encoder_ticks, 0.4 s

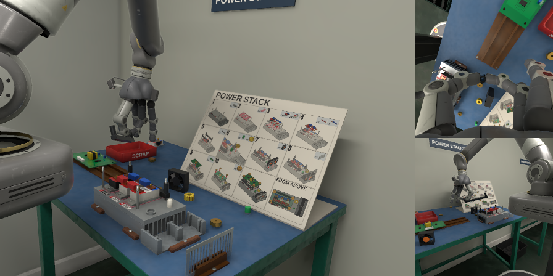R joints 23 31 42 110 -33 65 -2, 509 126 150, -17 9 -98, 97 20 -15, 6, tips 0 -18 157, 30 94 176, 0 11 159, -30 94 176. Torso joints 747. Base. Camera -209 -564 391, 84 49 -24, 52 -85 6
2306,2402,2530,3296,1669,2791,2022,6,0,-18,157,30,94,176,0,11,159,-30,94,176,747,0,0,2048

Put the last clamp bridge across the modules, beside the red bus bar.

2506,2413,2672,3408,1686,2852,1591,0,0,-6,150,30,94,176,0,-10,146,-30,94,176,747,0,0,2048
